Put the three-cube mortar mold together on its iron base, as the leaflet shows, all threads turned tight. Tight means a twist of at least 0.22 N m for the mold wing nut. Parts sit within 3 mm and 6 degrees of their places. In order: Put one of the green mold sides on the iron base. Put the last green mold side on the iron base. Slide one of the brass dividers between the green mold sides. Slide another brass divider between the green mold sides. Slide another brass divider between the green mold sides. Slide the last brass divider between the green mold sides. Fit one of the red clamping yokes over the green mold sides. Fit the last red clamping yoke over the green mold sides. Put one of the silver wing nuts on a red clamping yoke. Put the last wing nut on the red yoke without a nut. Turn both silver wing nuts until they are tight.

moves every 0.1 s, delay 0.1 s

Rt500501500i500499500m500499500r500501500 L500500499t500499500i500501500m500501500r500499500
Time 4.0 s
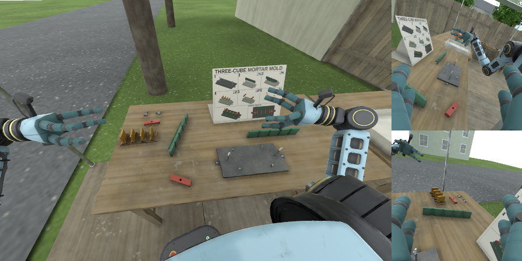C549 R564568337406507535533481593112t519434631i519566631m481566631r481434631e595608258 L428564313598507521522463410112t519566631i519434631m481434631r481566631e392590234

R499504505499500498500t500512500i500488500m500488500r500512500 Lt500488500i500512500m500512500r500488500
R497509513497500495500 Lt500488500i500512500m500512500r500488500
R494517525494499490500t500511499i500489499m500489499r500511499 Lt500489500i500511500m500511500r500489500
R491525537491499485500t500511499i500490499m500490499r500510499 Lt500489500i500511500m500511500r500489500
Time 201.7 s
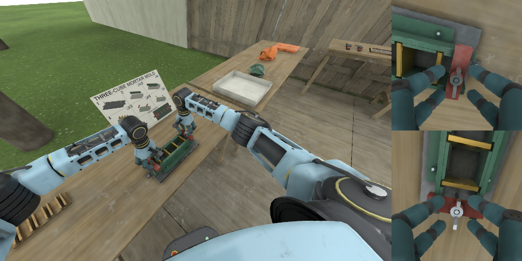C549 R488635369500600499412500548026t519478631i519520631m481520631r481479631e545577318 L450635324500600500454500411026t519521631i519479631m481478631r481521631e404571264

Rt500504500i500494500m500494500r500505500 L500501500501501500500t500495500m500504500
R500500499500501500500t500505500i500494500m500494500r500505500 Lt500495500i500504500m500504500r500495500
Rt500505500i500494500m500494500r500505500 Lt500495500i500504500m500504500r500495500
Rt500505500i500494500m500494500r500505500 L500500499500501500500t500495500i500504500m500504500r500495500
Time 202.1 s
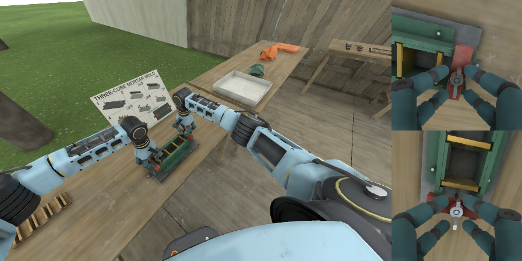C549 R488635369500600499413500549014t519484631i519514631m481514631r481484631e545577318 L450635324500600500454500411015t519515631i519483631m481482631r481516631e404571264

Rt500505500i500494500m500494500r500505500 Lt500495500i500504500m500504500r500495500
R501499499t500505500i500494500m500494500r500505500 Lt500495500i500504500m500504500r500495500
Rt500505500i500499499m500494500r500505500 Lt500500499i500504500m500504500r500495500
R501500499500504500500t500505500i500500499r500500499 L501500499500504500500t500500499i500504500m500504500r500495500
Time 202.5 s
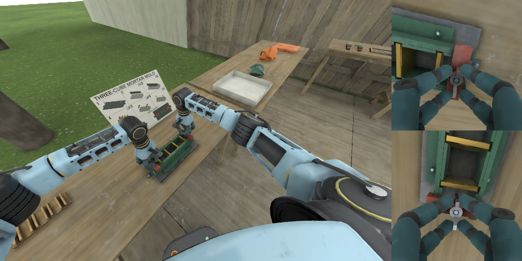C549 R488635369500600499413500549004t519490631i519510632m481507632r481489632e545577318 L450635324500600500453500412007t519511632i519488631m481487631r481510631e404571264

R501500499500523500500t500505500m500499500r500499500 L501500499500522500500i500504500m500499500r500495500
R501500499500544500500t500504498i500491497m500492496r500508497 L501500499500544500500i500504500r500495500
R501500498501562500500t500511494i500479490m500479489r500521491 L500500499500561500500i500504500r500499500e500494502
R501500498500570500500t500518489i500469481m500469479r500530482 L500500499500570500500t500497499i500505498m500506498r500494497
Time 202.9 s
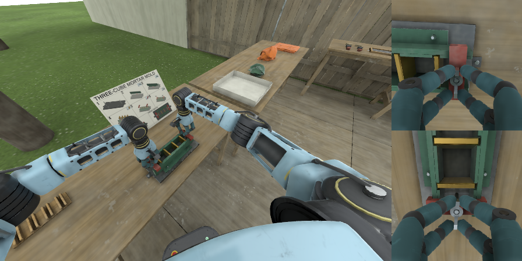C549 R488635369500600499434500575000t519493631i519508631m481506632r481491631e545578317 L450635324500600500426500433004t519512631i519491631m481486631r481507632e404571264

R501500498500573500500t500520488i500468480m500467477r500530481 L500500499500573500500t500489495i500517491m500519492r500482490
R501500498500574500500m500467476 L501500499500575500500t500482491i500527483m500528485r500472482e500493502
R501499498500575500500i500469480 L501499499500575500500t500482490i500529480m500529483r500470479
R501499498501575500500 L500499499500575500500i500529480
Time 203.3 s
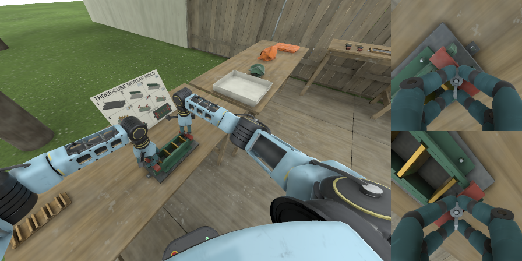C549 R488636369500600500506500600000t519494630i519508631m481506631r481492630e544580316 L451636324501600500400501504000t519508629i519493630m481491630r481505630e404569264

R501499498500575500500m500468478e498505497 L500499498500575500500e500492503
R500500498500575500500 L500499498500575500500
R500499498500575500500m500467477 L500499498501575500500
R500499498500575500500 L500499498501575500500
